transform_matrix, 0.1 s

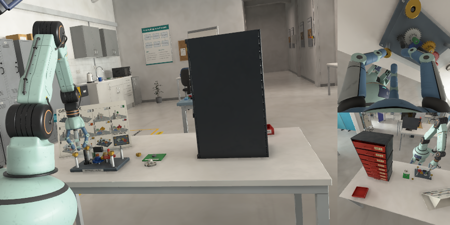R 313 294 118, 0 -1 -100, 42 -91 1, 39, tips 0 -28 146, 24 14 147, -23 14 147. Base. Camera -524 -1008 472, 75 64 -16, 63 -77 -12
matrix: 0.906 0.422 0.003 0.313 0.422 -0.906 -0.005 0.294 0.000 0.006 -1.000 0.118; gripper: 0.039; thumb: 0.000 -0.028 0.146; index: 0.024 0.014 0.147; middle: -0.023 0.014 0.147
base: 0.000 0.000 0.000

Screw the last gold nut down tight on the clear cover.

matrix: 0.743 0.669 -0.004 0.353 0.669 -0.743 -0.007 0.273 -0.008 0.002 -1.000 0.124; thumb: 0.000 -0.027 0.147; middle: -0.024 0.015 0.147
